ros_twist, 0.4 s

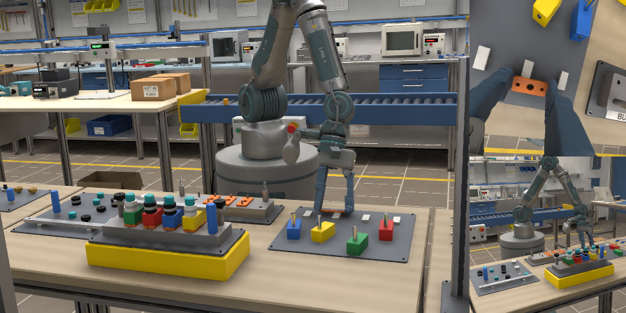R 455 200 20, 34 -19 -92, -18 -97 13, 59. Base. Camera 1765 273 496, -95 -20 -25, -19 98 -6

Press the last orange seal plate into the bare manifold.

twist: {linear: {x: -0.002, y: -0.013, z: 0.088}, angular: {x: -0.01, y: 0.01, z: -0.04}}
gripper: {position: 0.049}
cmd_vel: {linear: {x: 0.000, y: 0.000}, angular: {z: 0.000}}
